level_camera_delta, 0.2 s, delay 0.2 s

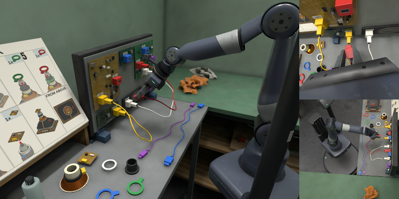R -41 361 799, -63 77 14, 21 0 98, 24. Camera 552, 0 44 90, 100 0 0

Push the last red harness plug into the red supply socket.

R449450514500528501476
